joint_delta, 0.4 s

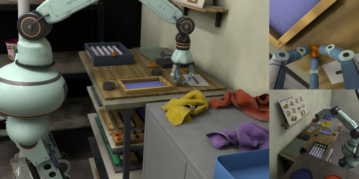R joints 19 50 70 1 56 -42, 590 -203 34, 0 -1 -100, 92 39 -1, 21, tips 0 -18 147, 16 10 147, -16 9 147. Torso joints 315. Base. Camera -3 -1356 495, 29 88 -37, 95 -30 3

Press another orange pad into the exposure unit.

R500500500500500500479t500510500i495496500m505497500 B500500500
